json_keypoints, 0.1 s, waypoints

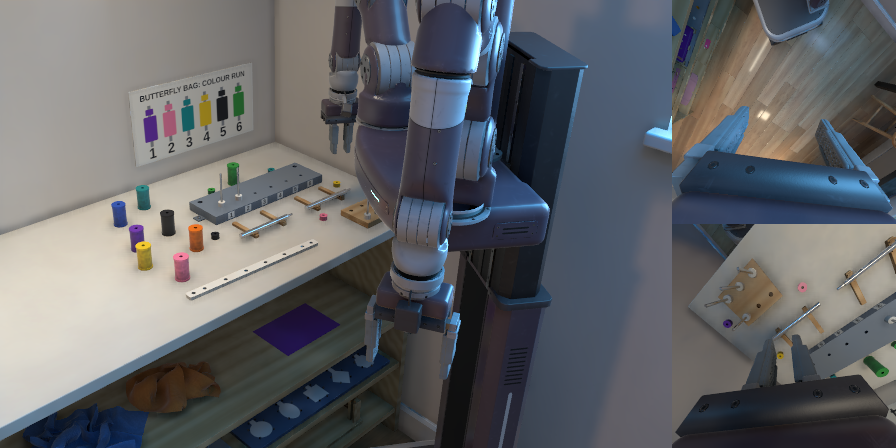R 84 -508 969, 1 -1 -100, 100 8 1, 24. L 181 402 1039, 0 -1 -100, -87 50 0, 94. Base. Camera 471 1184 1704, -19 -85 -48, -98 20 4
{"right": {"points": [83.3, -507.0, 1088.9, 62.2, -509.7, 968.8, 106.2, -506.0, 969.1]}, "left": {"points": [182.0, 403.3, 1158.6, 132.1, 430.8, 1038.5, 230.8, 373.7, 1038.6]}, "base": [0.0, 0.0, 0.000]}

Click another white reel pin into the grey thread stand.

{"right": {"points": [33.0, -501.2, 1090.3, 10.4, -499.9, 970.4, 54.5, -503.1, 970.2]}, "left": {"points": [180.9, 403.2, 1158.6, 131.9, 430.8, 1038.3, 230.5, 373.7, 1038.9]}, "base": [0.1, 0.0, 0.000]}
